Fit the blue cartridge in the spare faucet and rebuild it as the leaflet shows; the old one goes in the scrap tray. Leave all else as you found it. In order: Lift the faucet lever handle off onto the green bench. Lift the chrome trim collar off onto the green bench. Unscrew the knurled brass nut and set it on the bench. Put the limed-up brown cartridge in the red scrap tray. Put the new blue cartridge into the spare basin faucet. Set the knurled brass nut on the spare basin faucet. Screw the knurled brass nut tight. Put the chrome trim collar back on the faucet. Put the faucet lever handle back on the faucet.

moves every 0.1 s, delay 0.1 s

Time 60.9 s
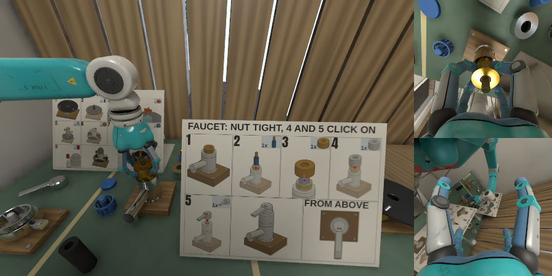C532 R543458276410542509500481598126t500427623i572500623m500572623r428500623e622492238 L457566322499600500520500598038t500528622i522500622m500476622r469500622e389508300

L505497499500446499500
L505497500500446499500e504512495
L505497501501445499500
L504497502501445499500
L503497503501445499500
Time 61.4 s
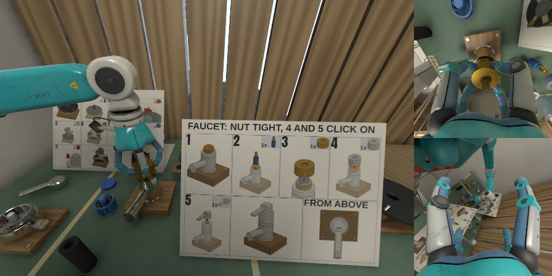C532 R543458276410542509500481598126t500427623i572500623m500572623r428500623e622492239 L457566321500600499429500570038t500528622i522500622m500476622r469500622e390515296

L502497503501445500500i459499466m499542466r546499467
L501497504501448500500
L500497504500467500500
L499497504501487500500
hold
